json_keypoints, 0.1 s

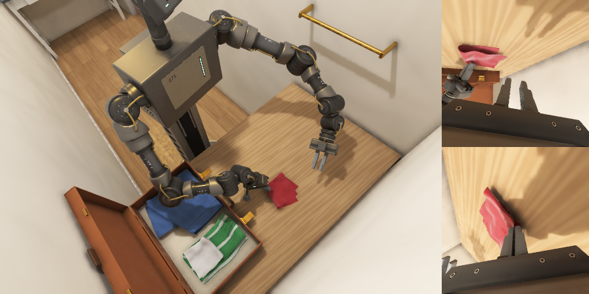R 546 -30 807, 45 33 -83, -67 -48 -56, 2. L 674 160 901, 27 -81 -52, 96 17 23, 19. Base. Camera 749 -359 1927, -41 28 -87, 74 66 -14
{"right": {"points": [491.1, -69.9, 906.6, 553.2, -25.1, 813.5, 538.2, -35.9, 801.0]}, "left": {"points": [641.8, 257.5, 963.5, 692.4, 163.6, 905.2, 655.0, 157.1, 896.2]}, "base": [0.0, 0.0, 0.000]}

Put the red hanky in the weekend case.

{"right": {"points": [491.9, -70.1, 906.7, 552.8, -25.8, 812.8, 539.3, -35.4, 801.6]}, "left": {"points": [641.7, 257.6, 963.3, 692.4, 163.7, 905.2, 655.0, 157.2, 896.2]}}
